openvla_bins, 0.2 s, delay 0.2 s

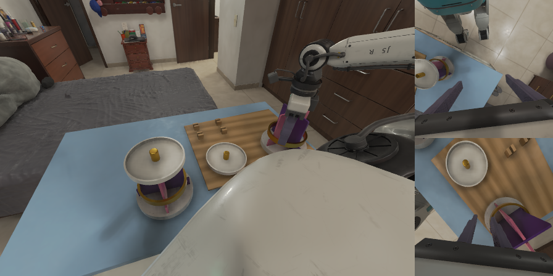R 258 -4 568, 0 74 68, 45 -60 66, 39. L -340 91 175, 0 74 67, -61 53 -59, 128. Base. Head -52 42. Camera 501, 0 -74 -67

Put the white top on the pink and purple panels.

95 133 125 128 128 128 77 128 128 128 128 128 128 255 128 128 128 128 128
